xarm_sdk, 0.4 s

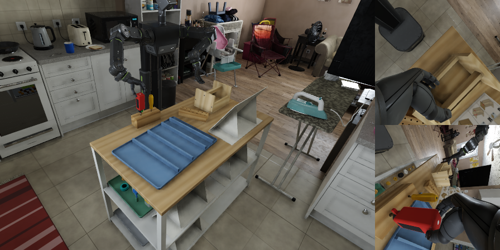R 501 -564 1020, 57 -9 -82, 16 99 0, 38, tips 13 12 104, 18 62 105, 3 64 106, -11 57 102, -23 58 92. L 555 10 994, 91 4 -42, 42 -8 90, 56, tips 13 -5 104, 17 -74 106, 3 -74 105, -10 -74 102, -23 -75 91. Base. Camera 1511 -1262 1646, -54 62 -57, 72 69 7
right.set_servo_cartesian([501.5, -564.3, 1020.2, 179.9, 35.3, 170.7])
right.set_gripper_position(406)
right.move_thumb(12.7, 12.0, 104.1)
right.move_index(17.9, 62.1, 105.2)
right.move_middle(2.9, 64.0, 105.5)
right.move_ring(-10.8, 56.5, 101.7)
right.move_little(-23.1, 58.3, 91.5)
left.set_servo_cartesian([554.8, 10.5, 994.3, 114.8, -4.8, 90.1])
left.set_gripper_position(595)
left.move_thumb(13.0, -4.8, 104.1)
left.move_index(17.5, -73.7, 105.6)
left.move_middle(3.0, -74.0, 105.2)
left.move_ring(-10.4, -73.6, 101.9)
left.move_little(-22.8, -75.1, 91.0)
base.move(0.0, 0.0, 0.0)

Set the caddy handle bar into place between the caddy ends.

right.set_servo_cartesian([502.2, -563.7, 1020.9, 179.8, 35.2, 157.2])
right.set_gripper_position(248)
right.move_thumb(12.9, 24.1, 102.3)
right.move_index(17.8, 55.6, 104.2)
right.move_middle(3.1, 58.2, 104.2)
right.move_ring(-10.9, 56.9, 101.7)
right.move_little(-23.0, 58.6, 91.5)
left.set_servo_cartesian([554.7, 10.4, 994.2, 114.8, -4.8, 90.1])
left.set_gripper_position(597)
left.move_thumb(13.1, -4.7, 104.1)
left.move_index(17.3, -74.0, 105.7)
left.move_middle(2.7, -73.5, 105.3)
left.move_ring(-10.5, -73.3, 101.9)
left.move_little(-22.7, -75.2, 91.0)
base.move(0.0, 0.2, 0.0)
